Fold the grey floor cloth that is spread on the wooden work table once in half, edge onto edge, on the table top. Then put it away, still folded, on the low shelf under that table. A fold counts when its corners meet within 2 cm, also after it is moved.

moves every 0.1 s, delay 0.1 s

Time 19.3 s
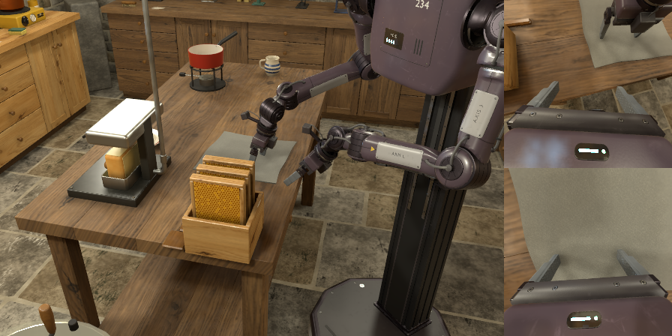C533 R507716598476597510540500592110e600628613 L537698552446577534554500584110e620637463

R504501467500507500500
R503501468500507500500
R502501468499506500500
R501501468499506500500
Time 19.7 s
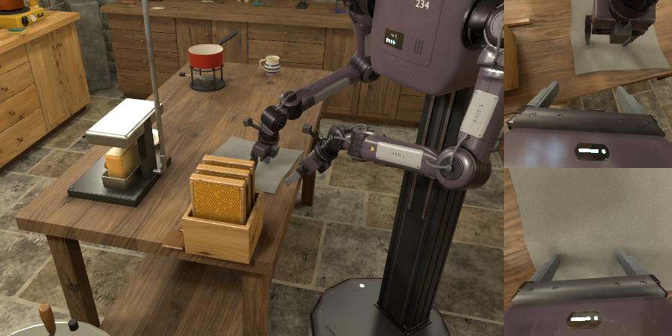C533 R508716583478597513550500587110e597631610 L537698552446577534554500584110e620636463

R500501468500506500500
R499501468500506500500
R498501468500506500500
R497501469500506500500
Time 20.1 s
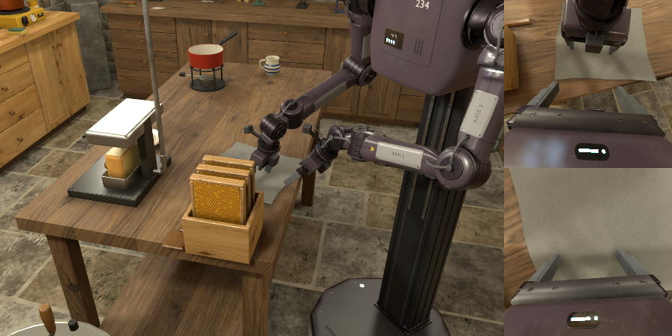C533 R508716569479597515558500582110e589633608 L537698552446577534554500584110e620636463

R497501470500506500500
R497501472500505500500
R498501479499504500500
R499500487
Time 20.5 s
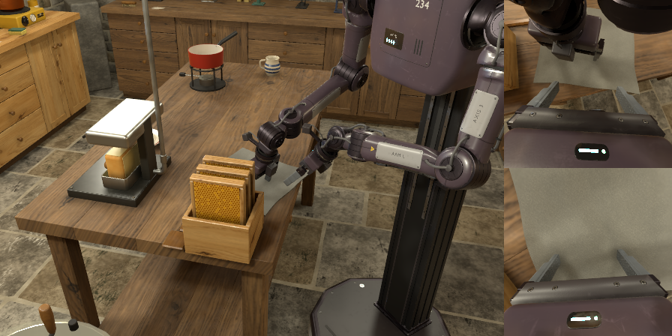C533 R506716558480597517564500577110e583635605 L537698552446577534554500584110e620637463

R500494493500501500500
R500486498500501501497
R495476506501500502500 L500499500
R490471514502498503494 L498499501500500500494
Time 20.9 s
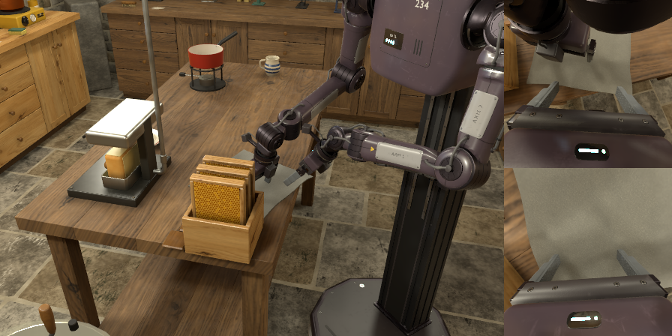C533 R506713555480597517566500575110e582636604 L537698552446577534554500584110e620637463

R481476524503496504500 L494499502
R473484533505495506500 L492499503500500500488
R467488539506495508494e492492516 L490499503
R465490540506495509489e492492515 L489500503500500500495
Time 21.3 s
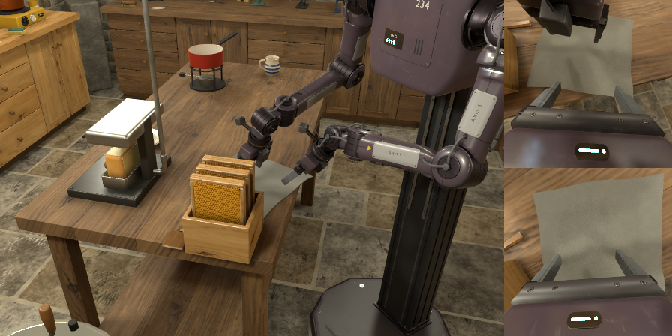C533 R495702567471594521561501579098e580632611 L534698554446577534554500584098e618636465

R468491539506495508500 L490499503
R471492536506495507500 L492499502
R479494526504496506500 L494499501
R488495516503498504500 L497500500
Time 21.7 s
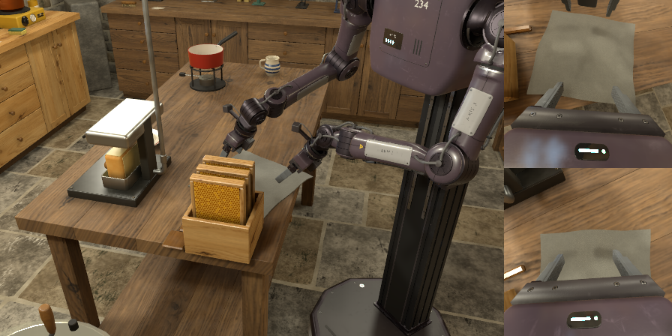C533 R481699584459588526555500584093e577628618 L529698555447577534554500584093e615636468

R495497507 L499499500
hold
hold
hold
